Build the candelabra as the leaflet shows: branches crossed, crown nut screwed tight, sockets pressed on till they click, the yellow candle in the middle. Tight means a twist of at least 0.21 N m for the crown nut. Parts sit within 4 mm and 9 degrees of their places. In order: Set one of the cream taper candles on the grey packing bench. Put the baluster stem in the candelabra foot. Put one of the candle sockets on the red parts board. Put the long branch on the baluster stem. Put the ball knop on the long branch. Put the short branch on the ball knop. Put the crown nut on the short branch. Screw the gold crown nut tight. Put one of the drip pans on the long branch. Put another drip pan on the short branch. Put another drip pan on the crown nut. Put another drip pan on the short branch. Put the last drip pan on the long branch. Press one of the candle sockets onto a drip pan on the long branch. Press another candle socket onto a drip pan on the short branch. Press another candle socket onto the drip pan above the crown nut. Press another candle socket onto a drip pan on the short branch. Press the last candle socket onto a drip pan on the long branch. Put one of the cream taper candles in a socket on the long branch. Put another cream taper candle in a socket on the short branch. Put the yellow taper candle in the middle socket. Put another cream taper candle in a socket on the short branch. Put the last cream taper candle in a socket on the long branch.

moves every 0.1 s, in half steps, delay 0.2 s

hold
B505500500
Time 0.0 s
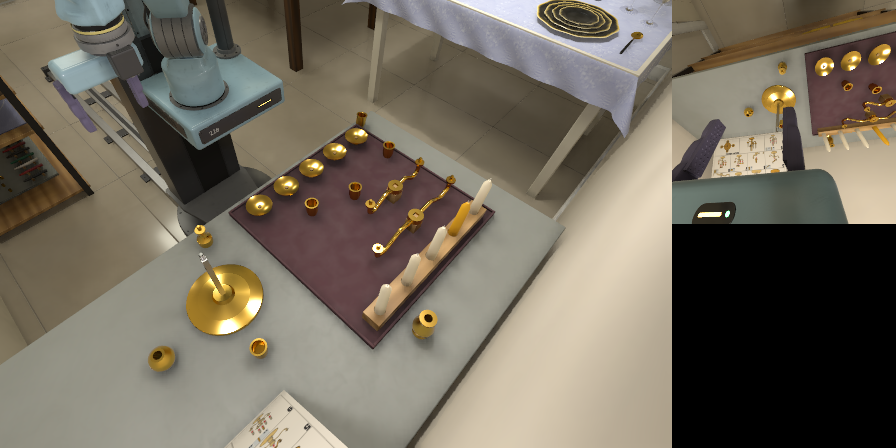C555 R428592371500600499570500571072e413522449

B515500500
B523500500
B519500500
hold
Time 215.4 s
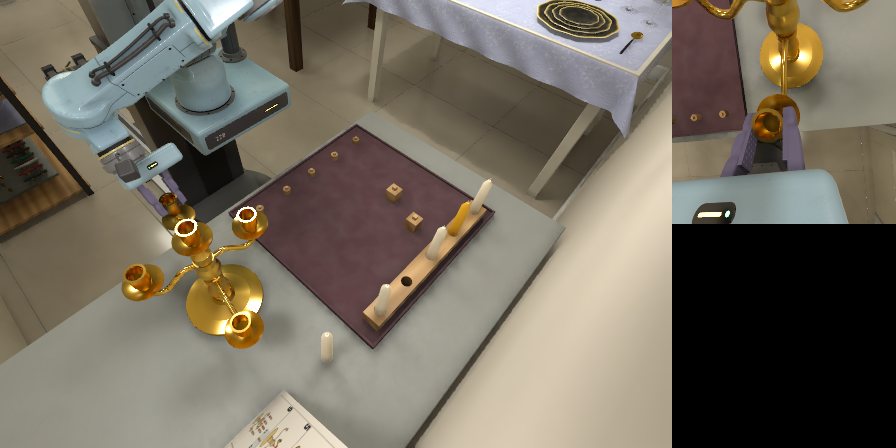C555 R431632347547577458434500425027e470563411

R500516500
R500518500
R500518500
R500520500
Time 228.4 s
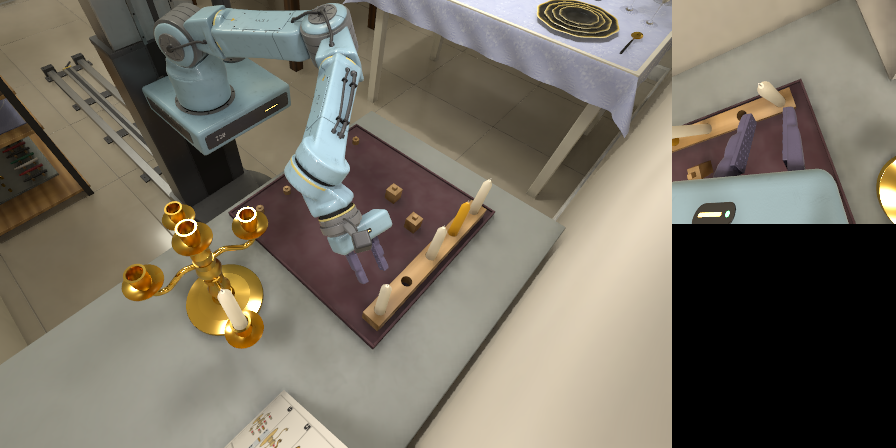C555 R519640319541570441419500442033e503596430

hold
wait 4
R507512488
R513522477
R516530474
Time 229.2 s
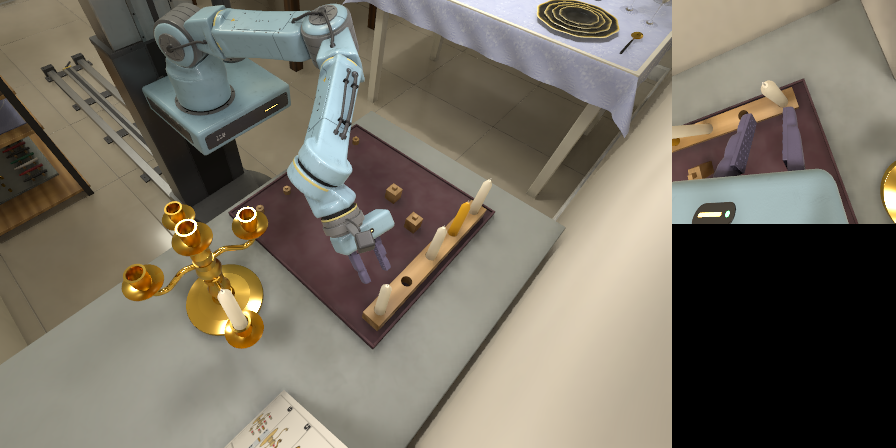C555 R520641318542570441419500442033e502597429

R517528477
R517526479
R513520483500500500490
R509510493
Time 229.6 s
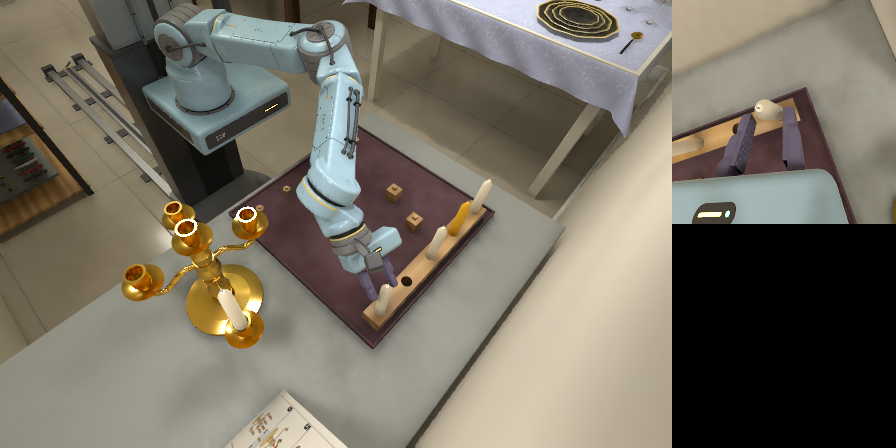C555 R524647313541570442418500442033e501602424

R508502501500500500468
hold
R502500501
hold
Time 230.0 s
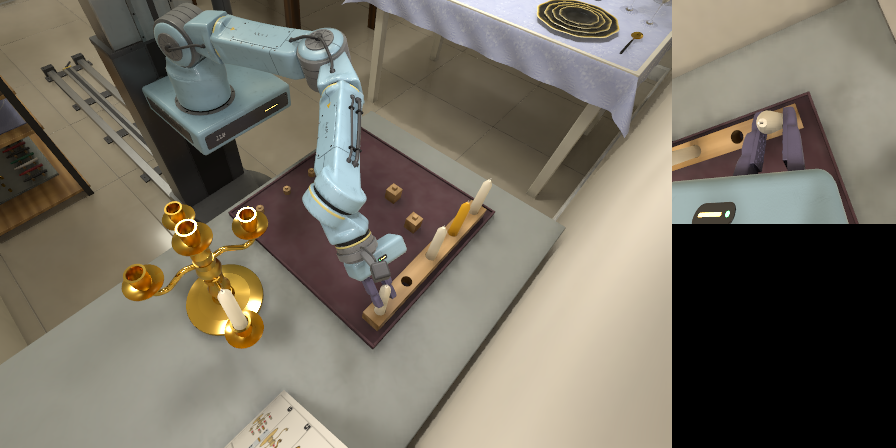C555 R525648312541570442418500442018e500604423

hold
R502488501
R500470500e499490502
R500446500
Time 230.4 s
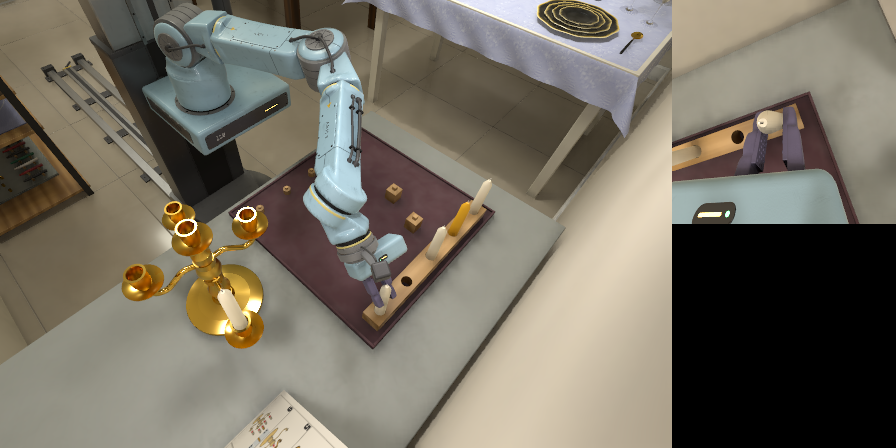C555 R526647312541570442418500442017e500603423

R496432500
R477422500499502497500
R453424499500504500500
R439424498500508500500
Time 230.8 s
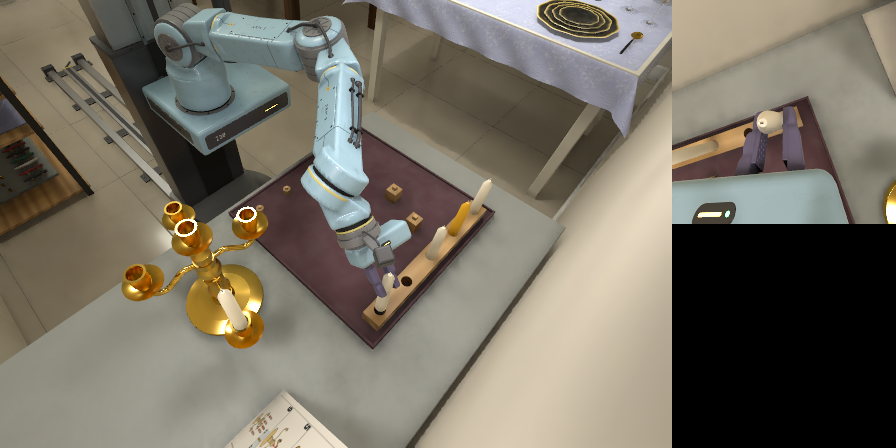C555 R523633312541569441418500443017e499595424

R430426499500508500500e486452503
R426428498500508500500
R424428497500508500500
R426428498500510500500
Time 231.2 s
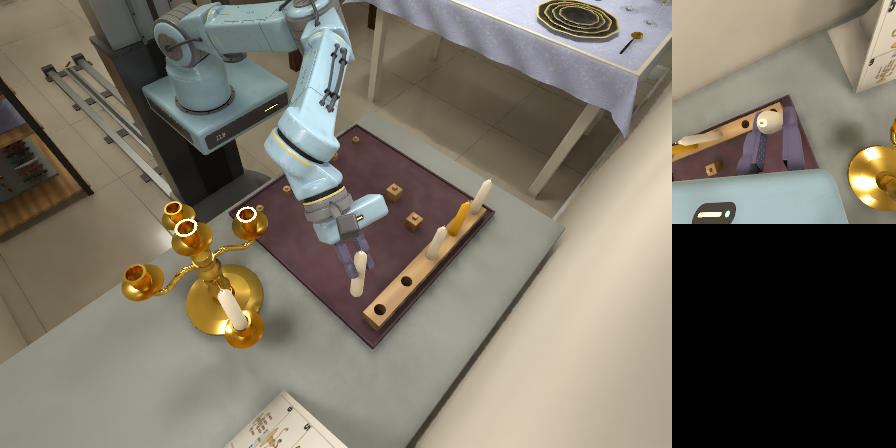C555 R508617312538569439415500447017e496584425

R428428498502510501500
R428426498502508501500
R426424498500508500500
R426426498500508500500e468462494
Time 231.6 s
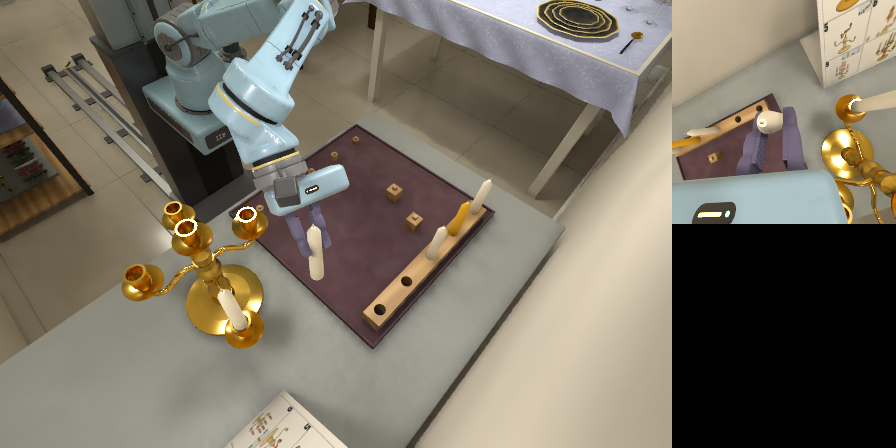C555 R492601312534570437412500453017e489572424

R423428499500508500500
R423432499500510500500
R420434497500512500500
R413446497500512500500
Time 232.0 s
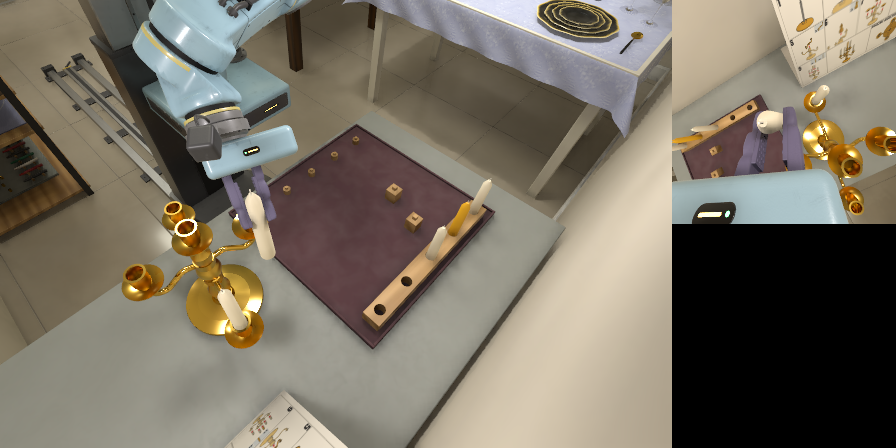C555 R475585312530570435409500459017e482563423

R404466498500514500500
R404498498499512502500
R411530498499508502500e486504480
R423556499500506500500e496516477
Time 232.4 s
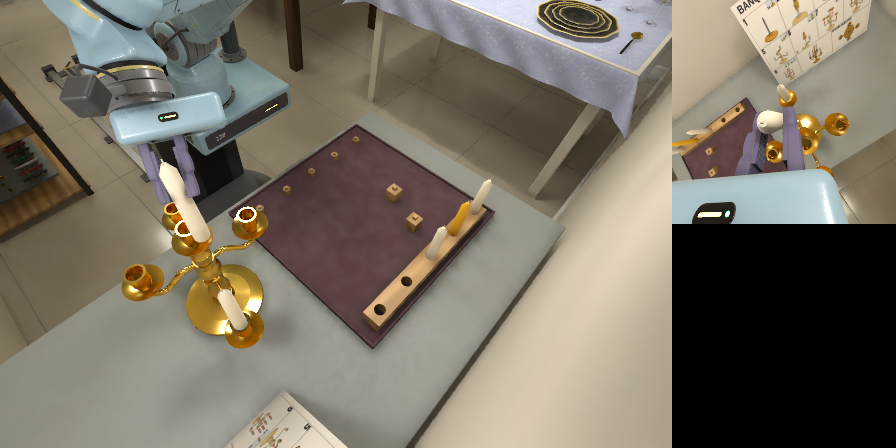C555 R455578312523570432405500468017e474557420

R445566498500504500500
R464558499500504500500
R478538500
R490520503
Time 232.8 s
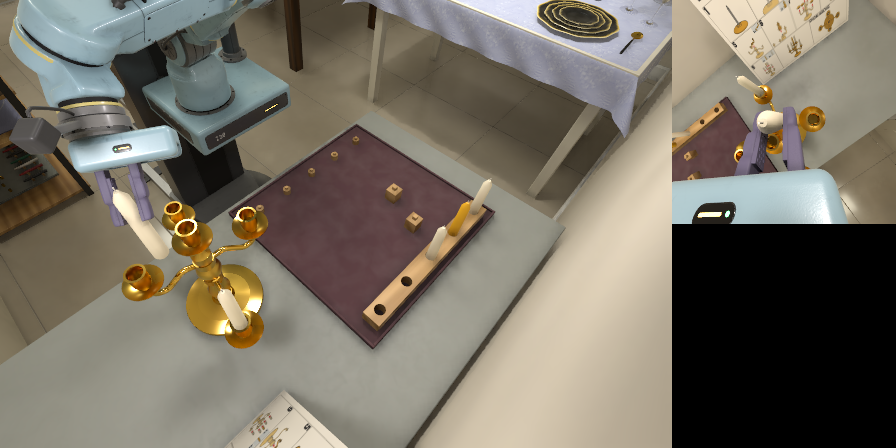C555 R442590311521569431404500471017e474561416

hold
hold
hold
hold
hold
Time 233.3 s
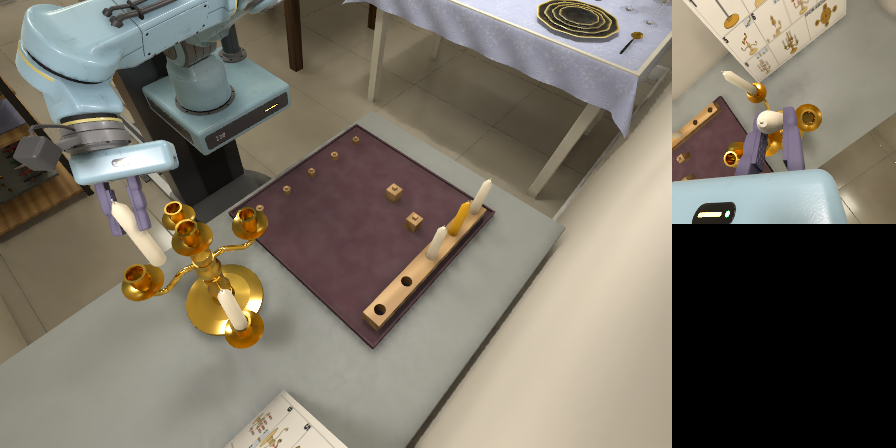C555 R441593312520570431404500471017e474562416

hold
R481502493
R462504488
R454506487
R459510489
R475516493
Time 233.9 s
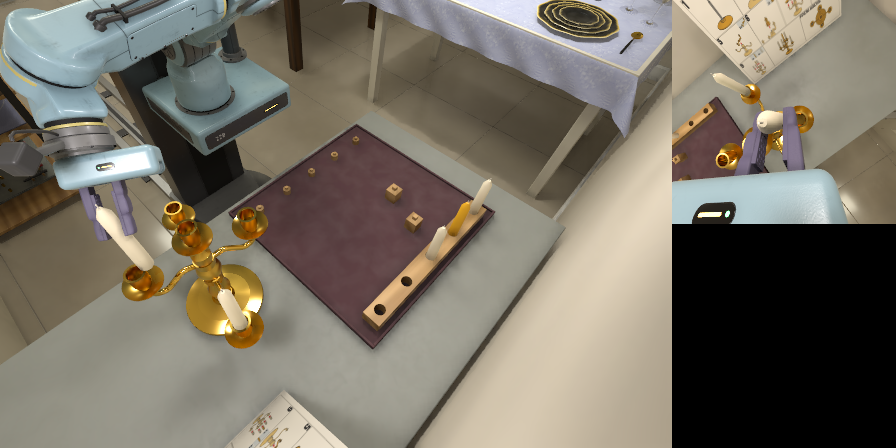C555 R434594310520569431404500472017e470561412

R491518496
R500518500
R500520500e507514494
R500520500
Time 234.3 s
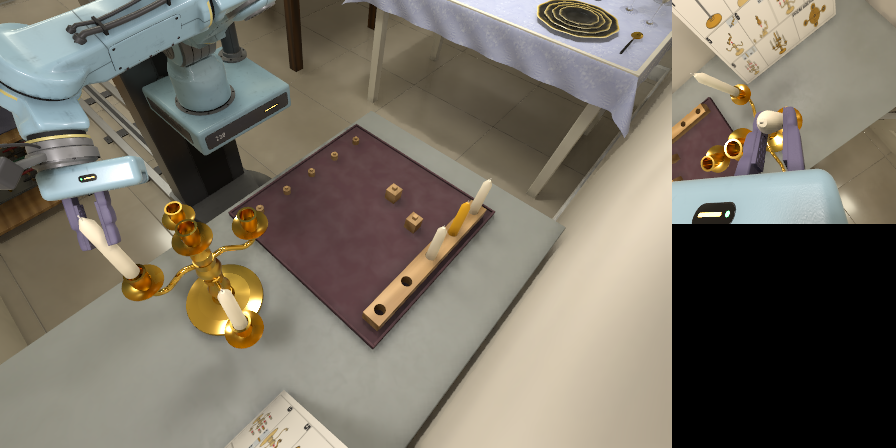C555 R431597309520569431404500471017e468563410

R500520500
R500518500
R500518500
R500510500
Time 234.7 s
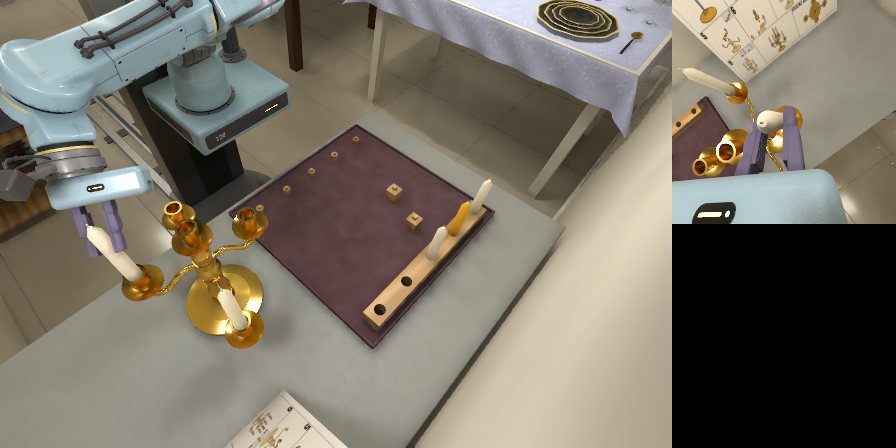C555 R431602309521570431404500471017e470565409

hold
R501504498502500501500
hold
R500504500
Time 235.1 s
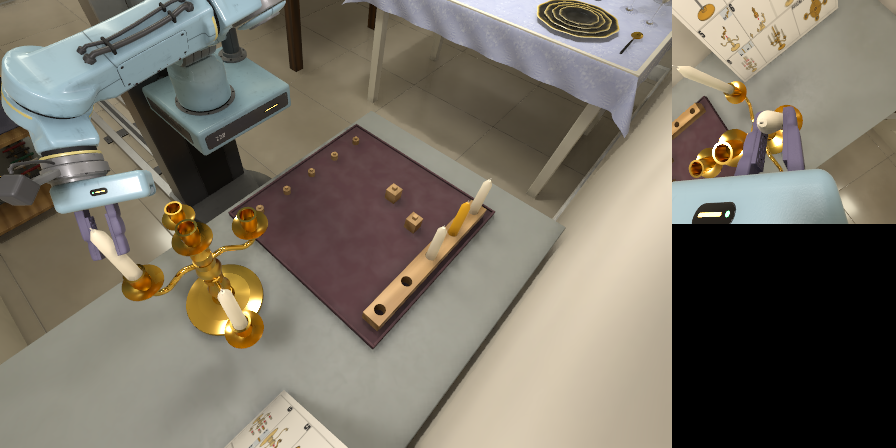C555 R431602309521570431404500472017e470565409

R500504500500500500515
R500504500500500500513
hold
hold
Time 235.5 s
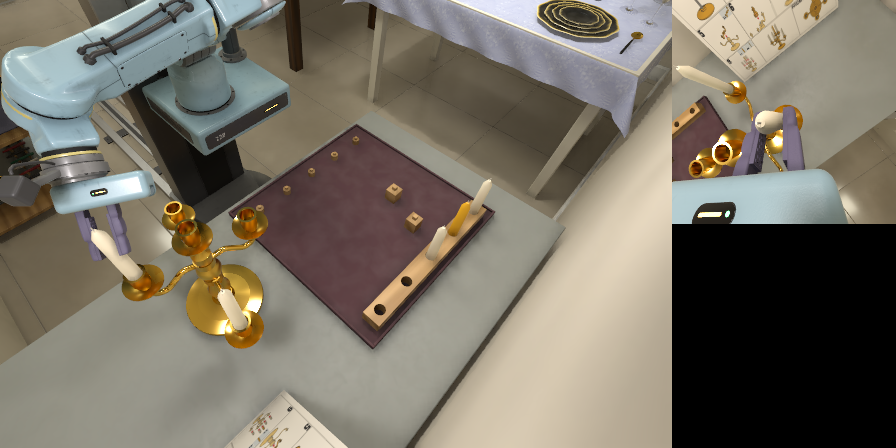C555 R431603309521570431404500472028e470565409

R499498502
R494488511
R487474523
R491462540
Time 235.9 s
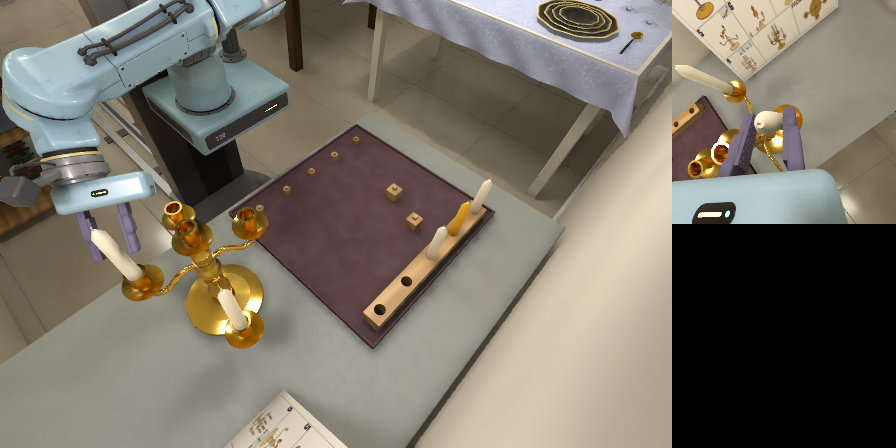C555 R430602310521570431404500472030e470565409

R504458551500498500503
R527470549500496500500e522478543
R550492538502492501500
R579512530502488501500
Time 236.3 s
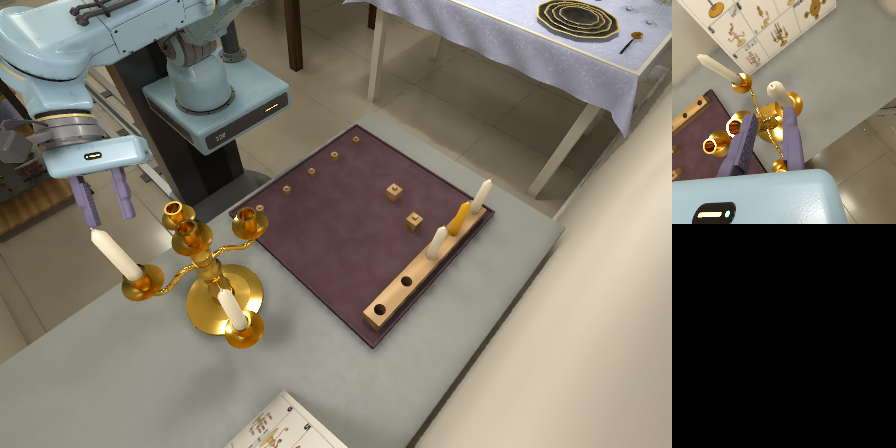C555 R431594319522569431405500470033e472558417

R595520532500486500500
R605524533500486500500e551514551
R607524534500486500500e549518551
R605524533500484500500e545516551
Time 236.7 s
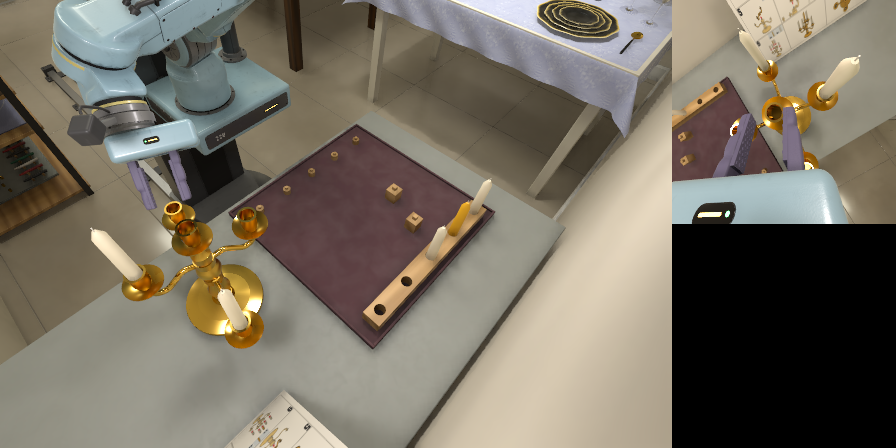C555 R451598326528570434408500461033e482559428

R603526533500484500500e541516550
R604528531500486500500e538520546
R603528533500486500500e536522546
R605530533500486500500e534522545
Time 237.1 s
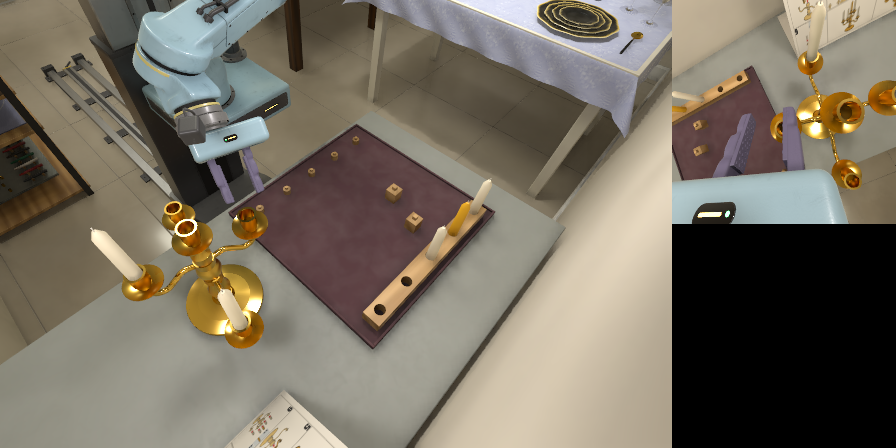C555 R474604333535570438413500451033e491563439

R603532533500486500500e531524542
R601536534500486500500e530528539
R601536534500486500500e529530537
R599538531500486500500e526530533
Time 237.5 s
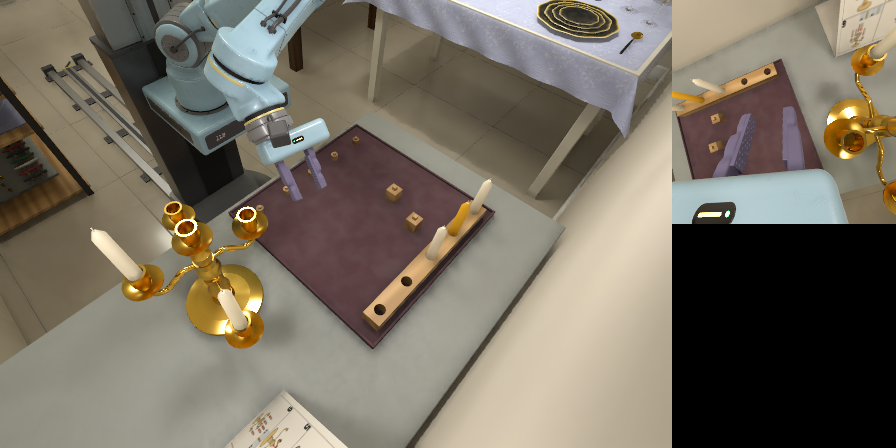C555 R497611340542570442419500442033e499569448

R599542531500486500500e525532531
R597542532501486498500e524536528
R599544533501486498500
R597546532500486500500
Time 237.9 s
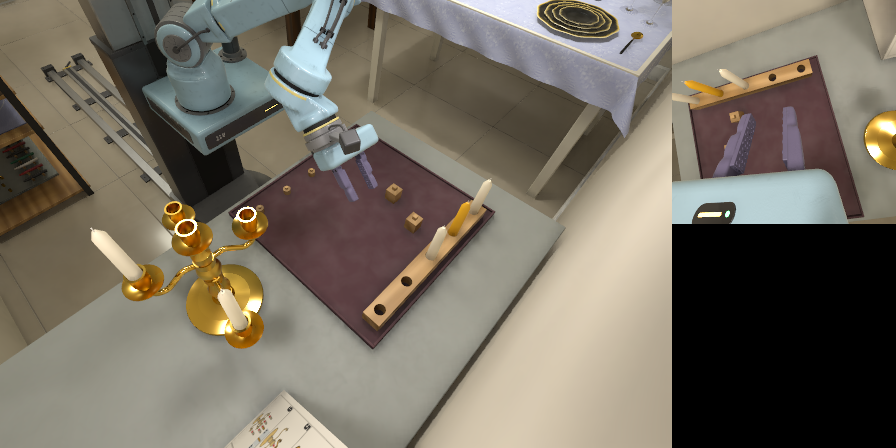C555 R519619347548570447425500433033e504576455

R597546532498486499500
R595546532498486499500
R593546531500486500500e518546513
R591544530500486500500
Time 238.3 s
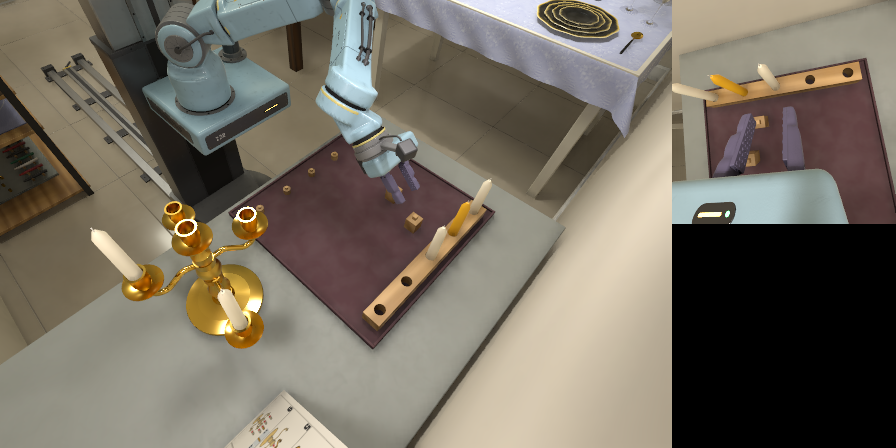C555 R541630354553570452433500426033e509584460

R586542528500488500500
R567532521500490500500
R542520514501494498500
R519508505
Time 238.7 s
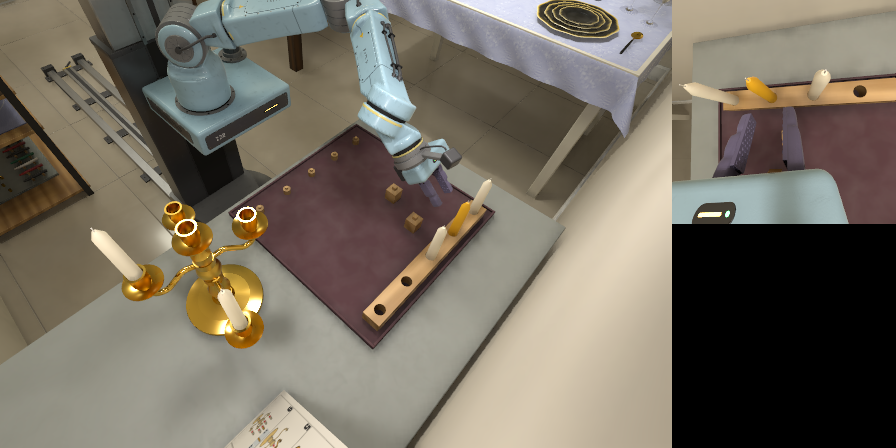C555 R559639360557570457440500420033e511593461

hold
hold
hold
hold
hold
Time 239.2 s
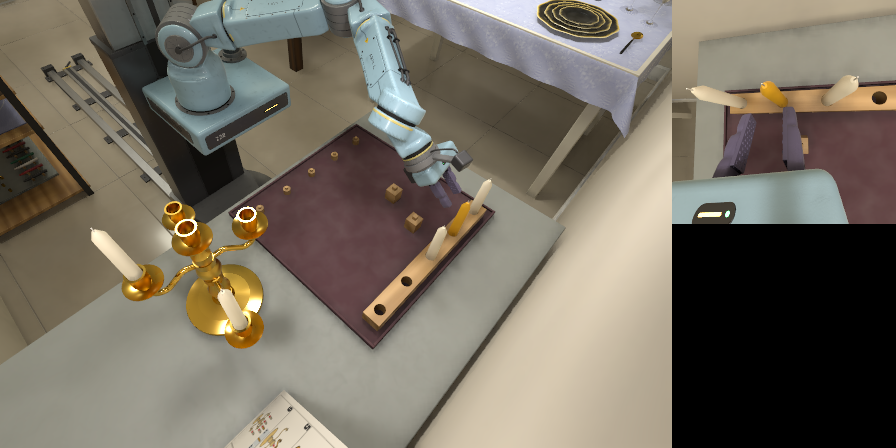C555 R562640361558570458441500420033e512594461

hold
R511512493
R520524486
R526532482
R526530482
R521528484
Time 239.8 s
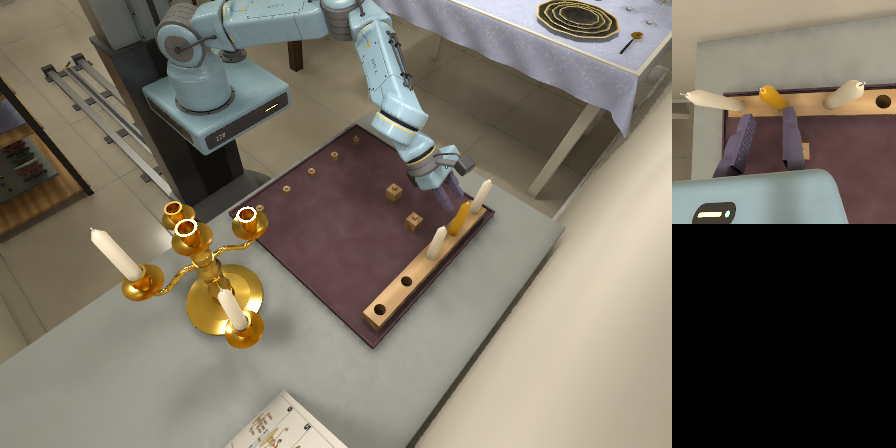C555 R564643358558570458440500420033e512598457

R518520487500500500489
R512510496
R507504503500500500468
R504500506
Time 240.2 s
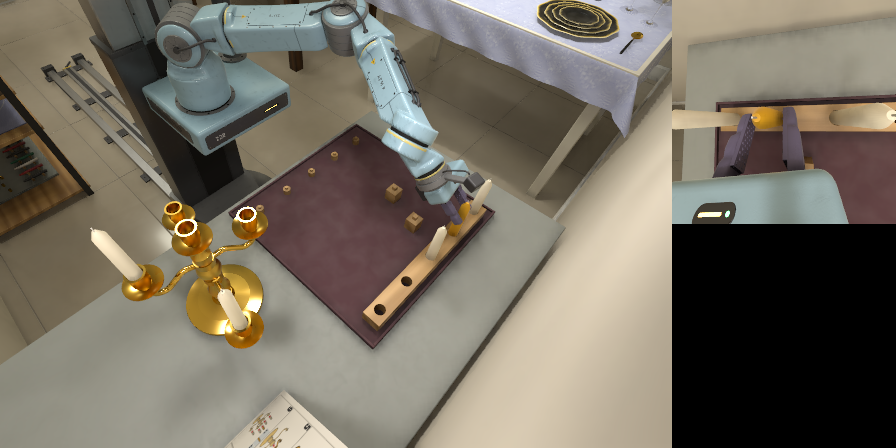C555 R569648355558570457440500420029e512602453

R503500503
hold
hold
hold
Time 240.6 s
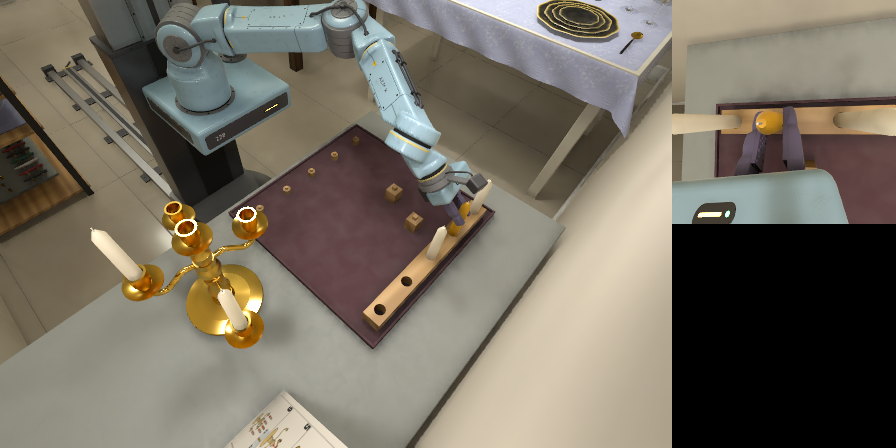C555 R570649356558570457440500420017e512602454

hold
hold
R501500503
hold
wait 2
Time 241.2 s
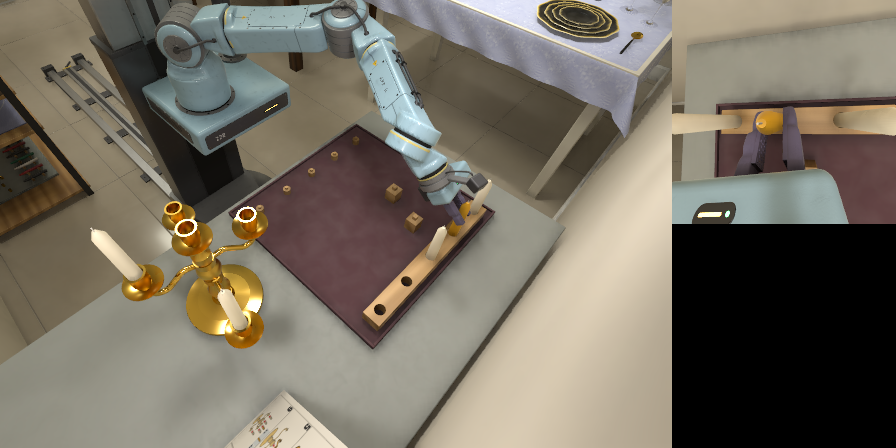C555 R570649356557570457440500420017e512603454

R502486501e500498500
R502468501
R500448500
R496434500
R475436497501502498500
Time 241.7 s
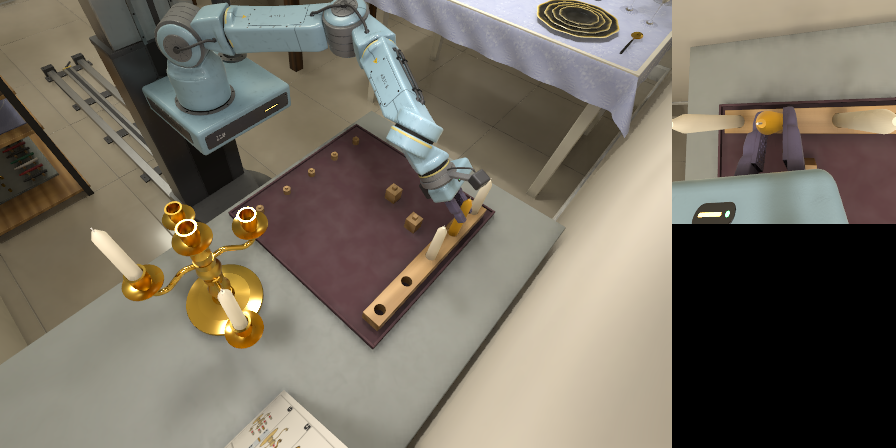C555 R570644356557570457440500420017e512600454

R452446492500506500500
R429454490500508500500
R412456488500510500500e491460518
R404456487500512500500
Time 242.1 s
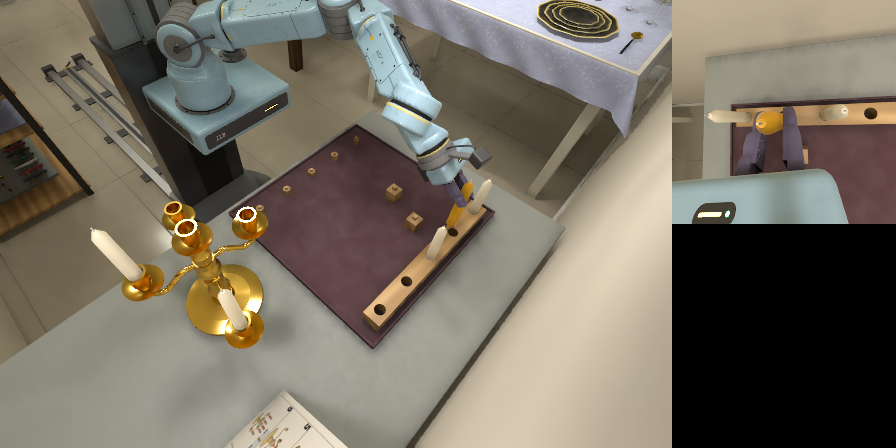C555 R563631355557569456438500421017e510589457

R402456487499514502500
R403456485499512502500
R403458485500512500500
R401456486500512500500e481460499
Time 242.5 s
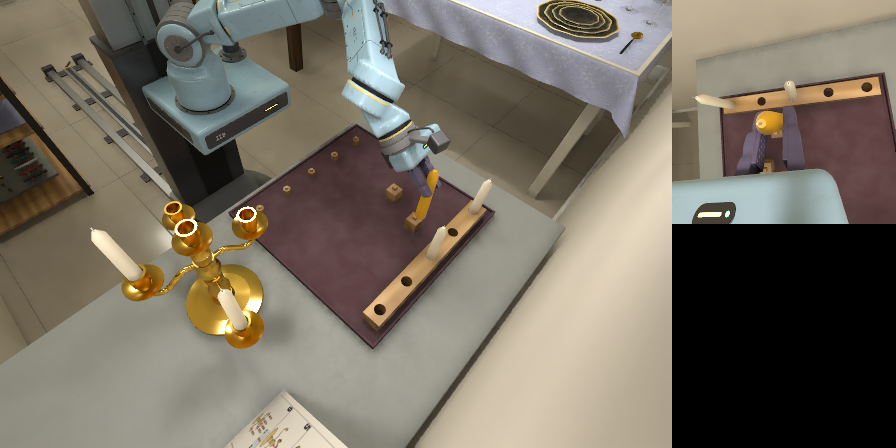C555 R542621353553569451432500427017e507580459

R402456487501512503500e482464497
R406456484501514503500e479464492
R406456482500514500500e477464487
R405458479500514500500e477466483
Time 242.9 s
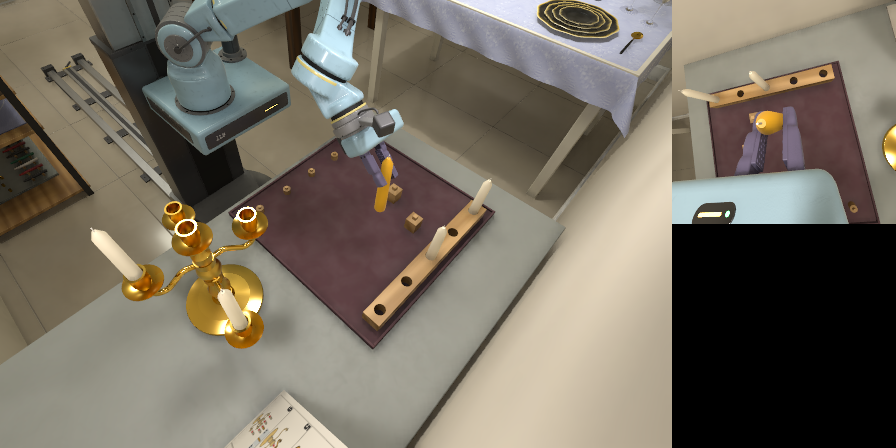C555 R520612350548570446425500433017e502571458

R405458475500516500500e476468478
R406458471500514500500e475468471
R409458470500512500500e472470466
R411458464500512500500e469472463
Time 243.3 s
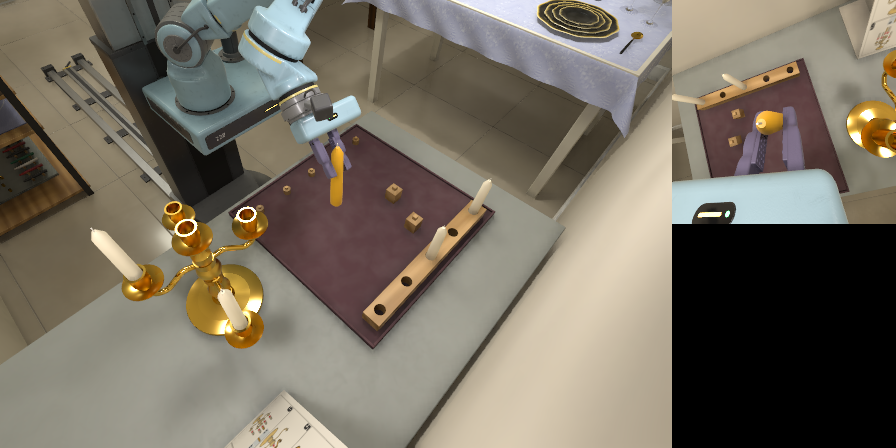C555 R499602345542569441418500442017e497563453

R412458462500512500500e467474458
R411458458500512500500e465476452
R416460456500512500500e463480450
R421462453500512500500e463484450
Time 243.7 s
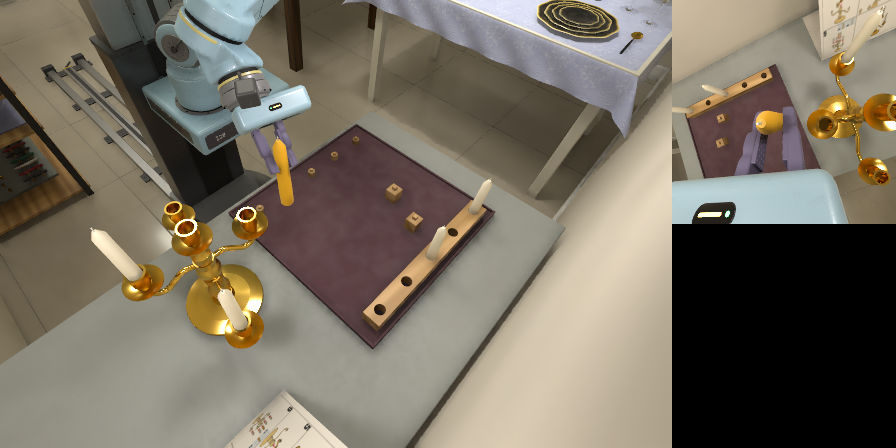C555 R479593337536569438414500450017e489557444

R425464455500512500500e463488450
R443472465500510500500
R464482476499506502500
R485492488
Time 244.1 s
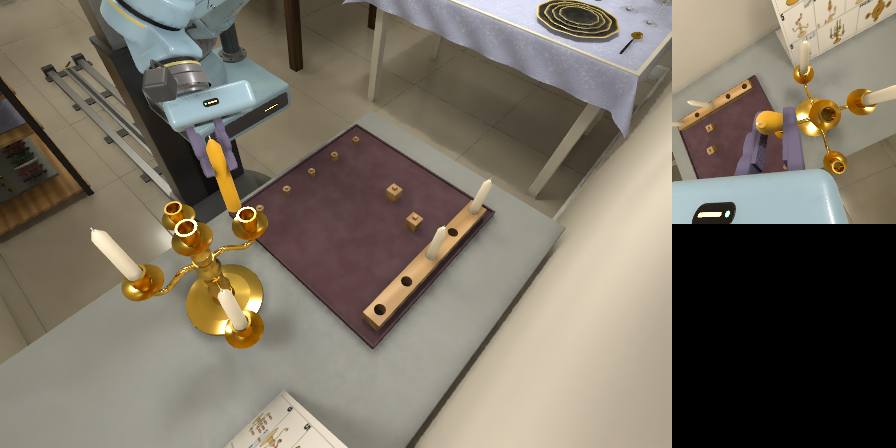C555 R462585328531570435409500458017e481554434

R497498497500502500500
hold
hold
hold
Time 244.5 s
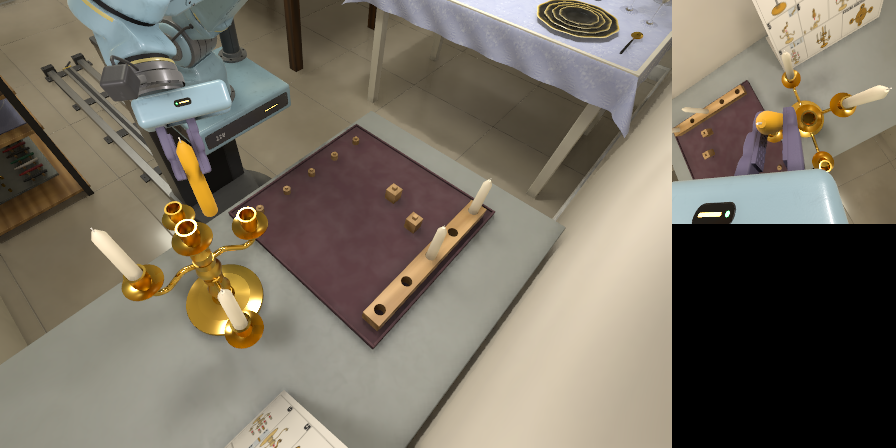C555 R459583326529570434409500460017e480554432

hold
hold
R479504492
R461506485
R454508480
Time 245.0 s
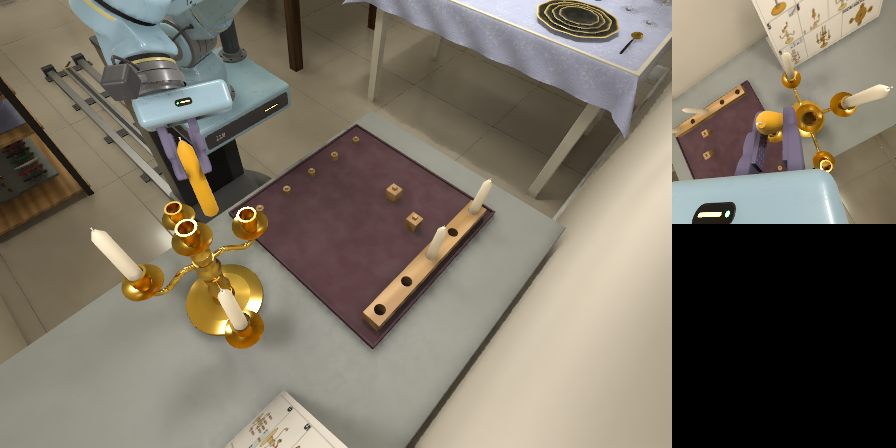C555 R458584325529570434408500460017e480554431

R461510483
R476514491
R490518498501500498500
R498520499
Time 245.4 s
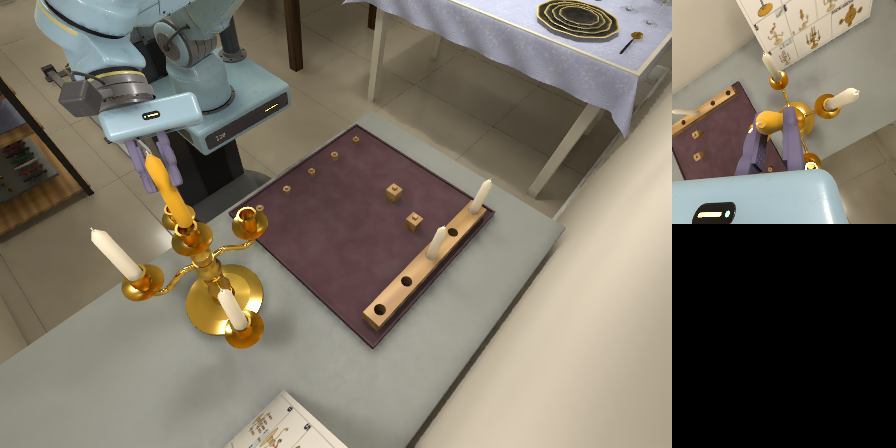C555 R449586322529570434408500460017e475554426

R498520499
R500520500
R500520500
R500520500
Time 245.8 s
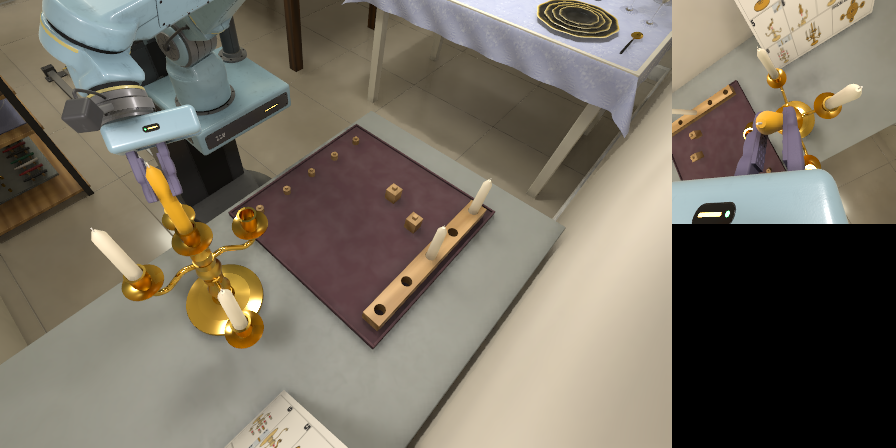C555 R449591322530570434409501460017e476555425

R500518500e508514495
R500510500
hold
hold
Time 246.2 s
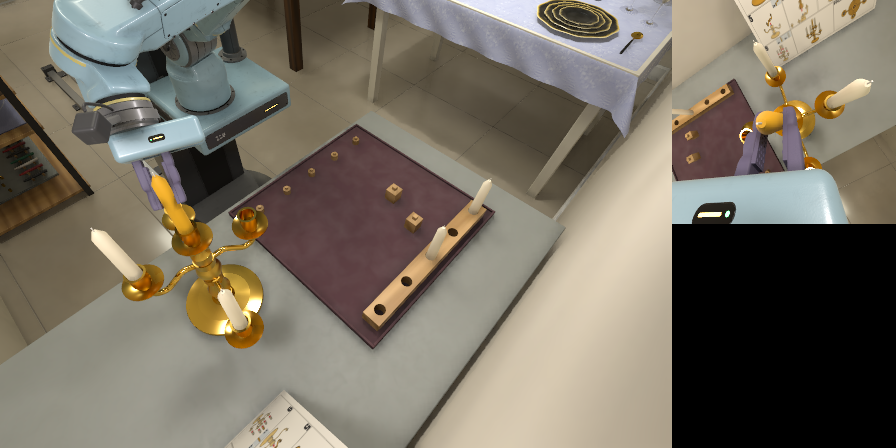C555 R449593322530569434408501460017e477557425

R500506500499500502514
R500506500499500502513
R501504498
hold
R496494505
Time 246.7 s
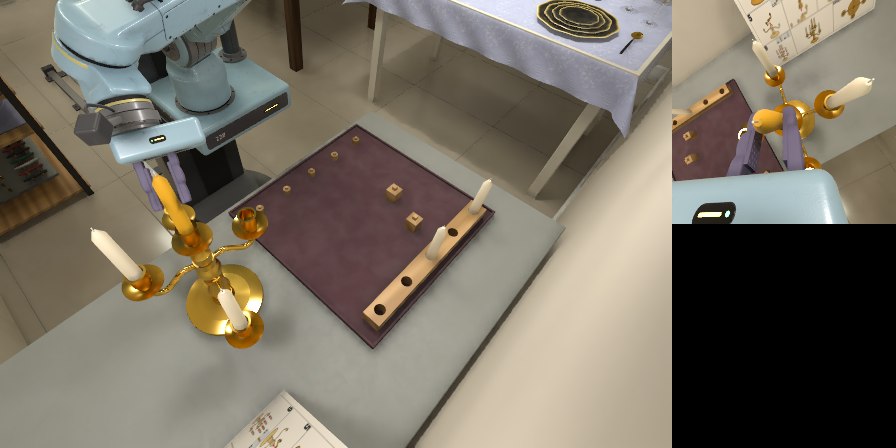C555 R449594322529569434408500460030e478557425

R489484513
R486472527
R491466541
R505474544500498500503
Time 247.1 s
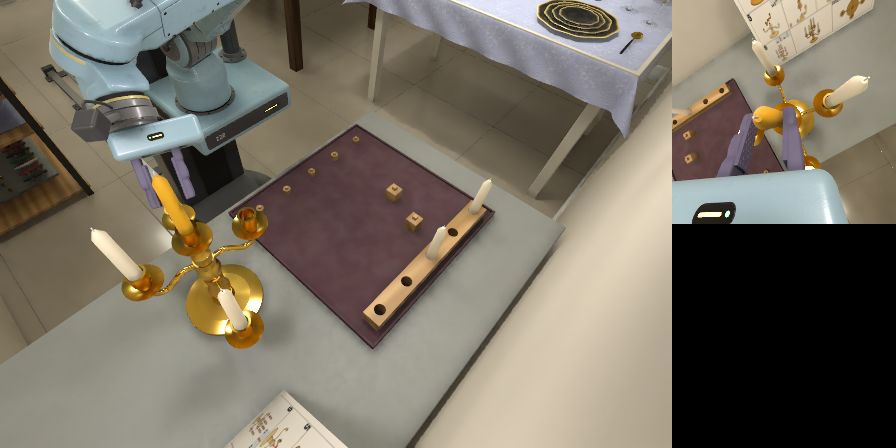C555 R447592324529569434408500460030e477555427

R517492534500494500500
R528508523502494501500
R535514522502494501500
R548524525500494500500e529512526
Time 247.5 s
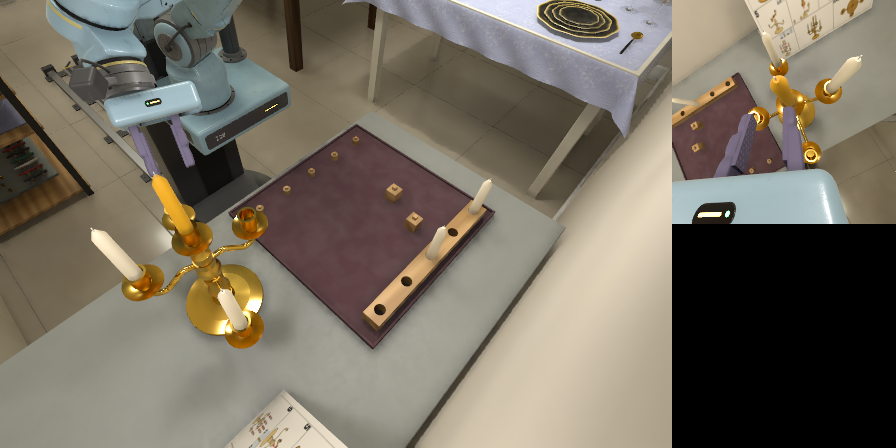C555 R449588332531569435410500457033e478551435

R565536531500492500500e540520536
R581542535500490500500e544524542
R588546533500490500500e543528544
R590548528500490500500e540530541
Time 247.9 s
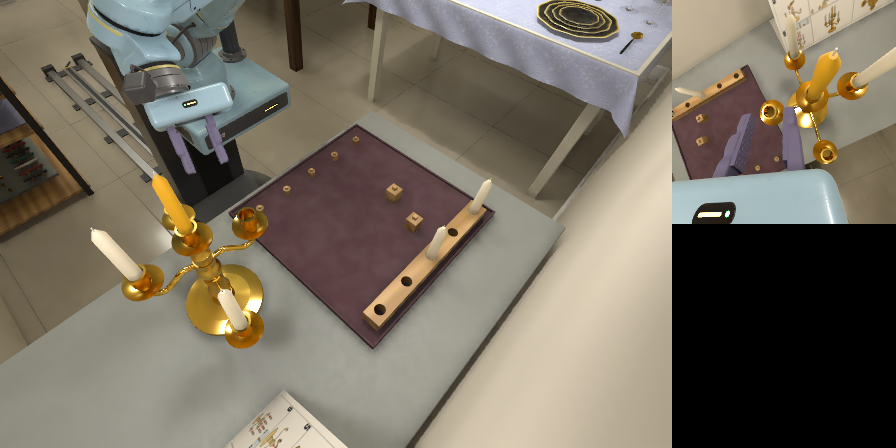C555 R462594338534570437412500452033e486555442

R591548524500490500500e538532536
R590548521500490500500e535534531
R592550518500488500500e531536525
R594548512500488500500e529538520
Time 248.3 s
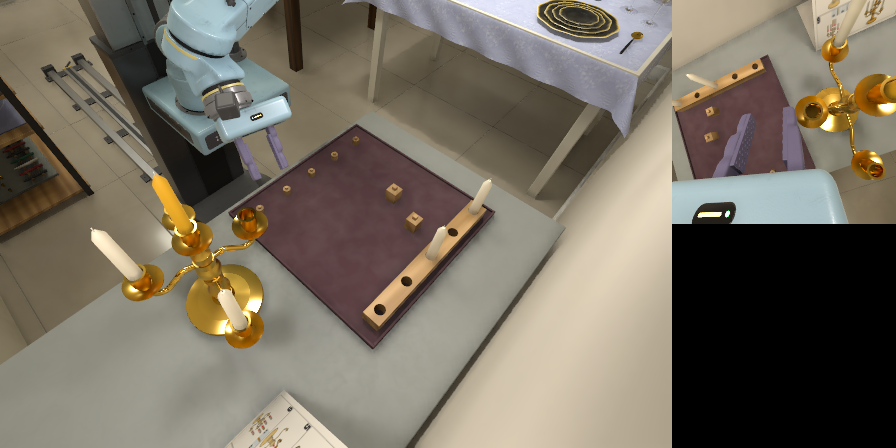C555 R482605344539570440416500446033e495562450

R593550508500488500500e529540515
R594550506500488500500e528542511
R592548505500490500500e525542507
R593550503500490500500e524544505
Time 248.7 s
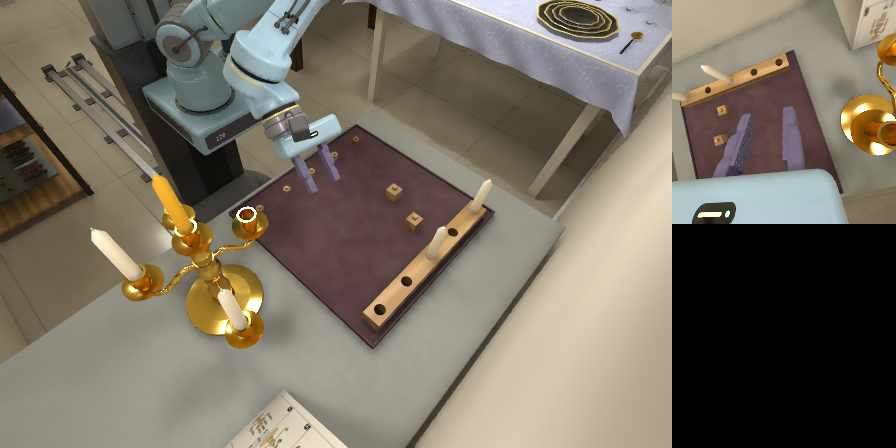C555 R502616346544570443421500439033e501571454

R593550503500490500500e523548502
R592550500500490500500
R591550502498490499500
R589548502499490497500
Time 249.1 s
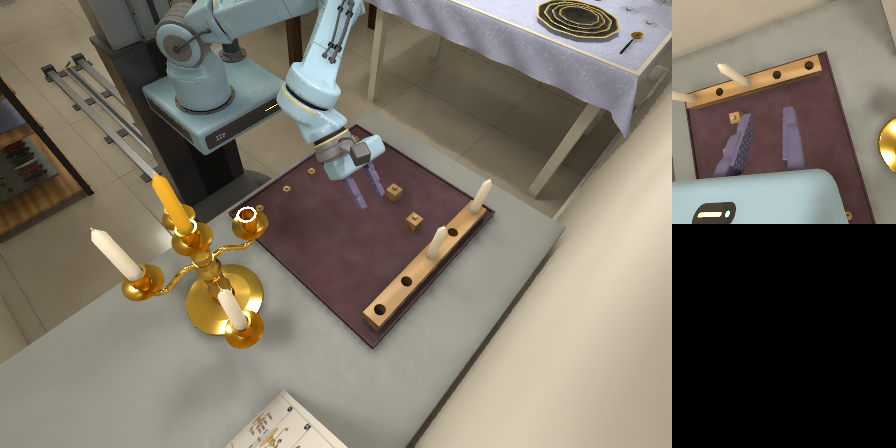C555 R523627347548570447426500433033e506581454

R587546503501490498500
R570536501500492500500
R551526502500494500500
R528514500
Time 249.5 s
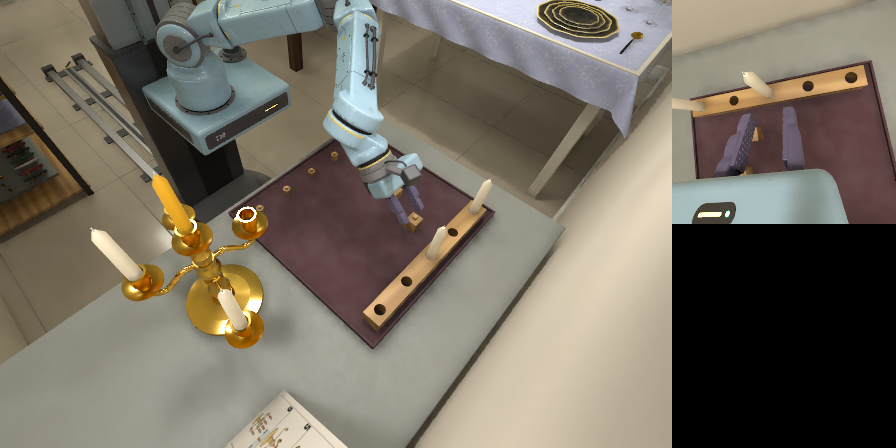C555 R542637347552570451431500428033e509590452

R509506499500498500500
hold
hold
hold
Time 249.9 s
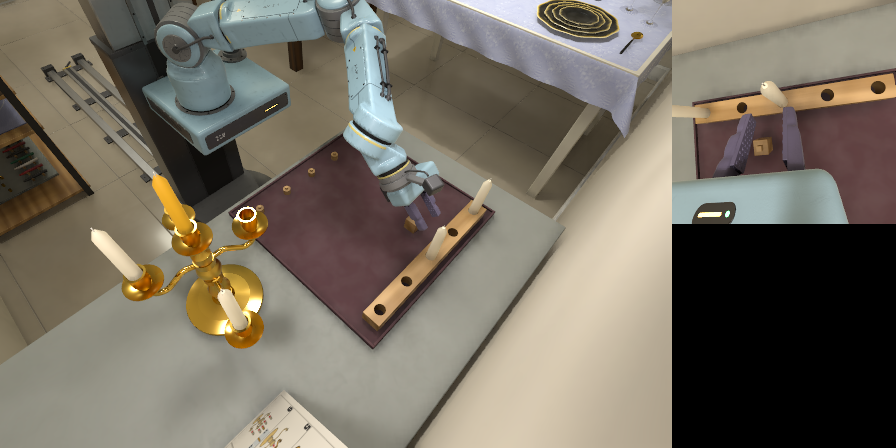C555 R548640347553570452432500426033e509592452

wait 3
R508510490e503518493
R518522481
R523530479
R522530481
